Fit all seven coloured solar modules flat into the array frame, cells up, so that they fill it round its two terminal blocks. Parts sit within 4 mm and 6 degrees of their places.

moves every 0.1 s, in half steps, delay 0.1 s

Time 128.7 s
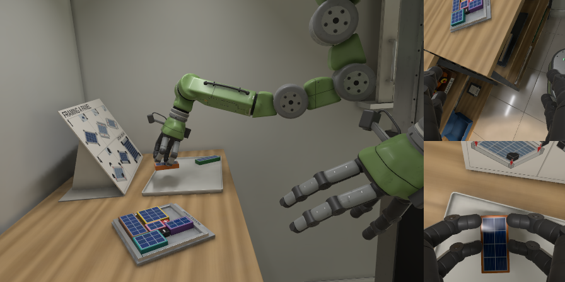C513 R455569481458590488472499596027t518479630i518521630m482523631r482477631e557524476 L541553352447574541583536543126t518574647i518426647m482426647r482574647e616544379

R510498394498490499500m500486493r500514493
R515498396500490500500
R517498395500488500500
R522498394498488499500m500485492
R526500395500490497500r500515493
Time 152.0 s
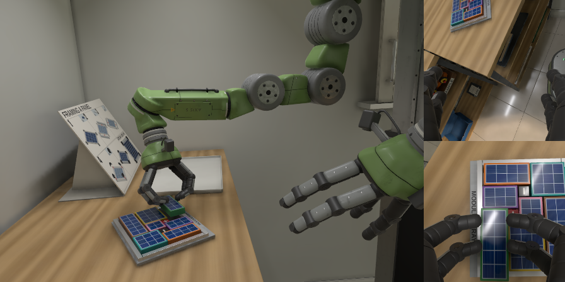C513 R473575420524589462415500447026t518479631i518521630m482523631r482477632e534515460 L541553352447574541583536543126t518574647i518426647m482426647r482574647e616544380

R502498501
Rm500494497r500506497
R500502500501498498500r500507496
R500506500503496497500
R502510501503498497500m500493497
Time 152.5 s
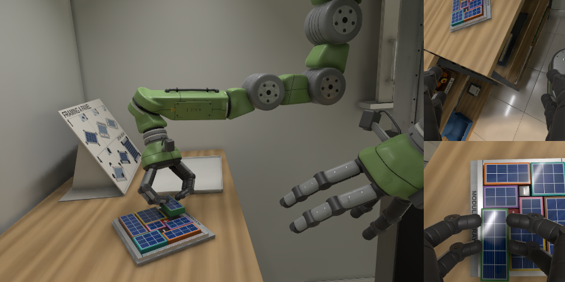C513 R473575420524589462415500447026t518479631i518521630m482523631r482477631e533515460 L541553352447574541583536543126t518574647i518426647m482426647r482574647e616544379

R502512501
R501512498r500508496
R500506497m500492497
R501504498
R501506498t500498500i500502500m500493497r500507497
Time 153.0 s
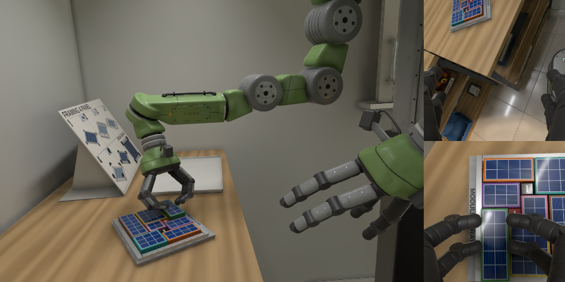C513 R473578420526589463416502446026t518479631i518521630m482523631r482477631e532516460 L541553352447574541583536543126t518574647i518426647m482426647r482574647e616544380

R501506498t500493500i500508500m500499497r500501497
Rt500490501i500510500m500503497r500496497
Rm500505498r500495498
R503498500t500496500m500506500r500494500
Rm500506502r500494502
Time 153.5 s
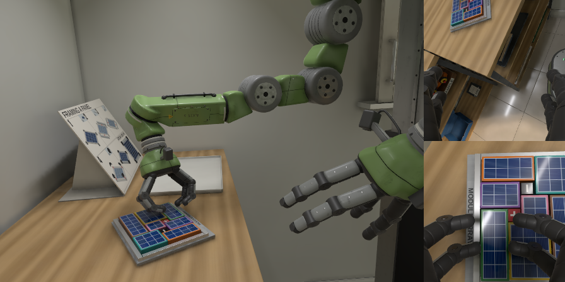C513 R472579419526589463416502446044t518470632i518530631m482525628r482475628e531516459 L541553352447574541583536543126t518574647i518426647m482426647r482574647e616544380

Rr500496502
hold
hold
R502488501
R502472501
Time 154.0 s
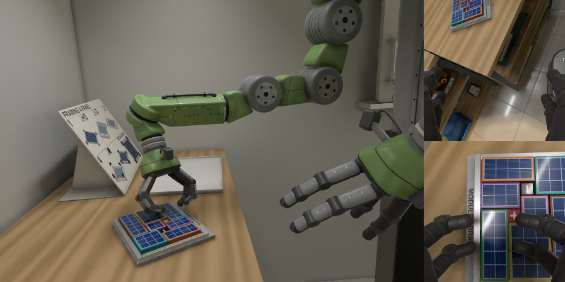C513 R473579419526589463416502446047t518468631i518531631m482531630r482469630e532516459 L541553352447574541583536543126t518574647i518426647m482426647r482574647e616544380

R500452500
R497436497t500498502i500503504m500504504r500496504e490474496
R490422494t500494507i500509511m500509511r500491511e483472493
R481416491t500490514i500510514m500510514r500490514e475462492
R483430493i500508510m500508510r500492510e475466492
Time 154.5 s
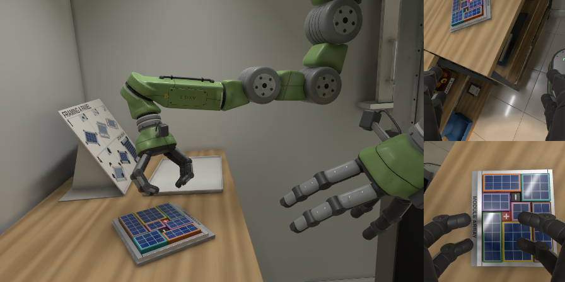C513 R471563418525590463416502446058t518464636i518538638m482538638r482462638e531511459 L541553352447574541583536543126t518574647i518426647m482426647r482574647e616544379

R488450495t500496506m500503505r500497505e481476494
R497472497t500497502e488488495
Rt500500499
Rt500500499
R502500501t500500499
